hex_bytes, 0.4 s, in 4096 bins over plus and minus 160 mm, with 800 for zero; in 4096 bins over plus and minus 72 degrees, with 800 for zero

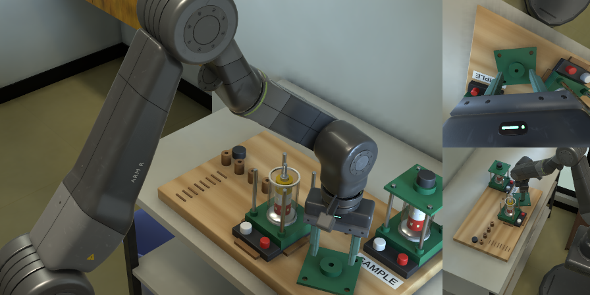R 199 866 860, 0 100 0, -94 0 34, 56. Base. Camera 946, 0 59 80, 100 0 0

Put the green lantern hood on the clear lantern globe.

7F280F8F08008008007D9800800800
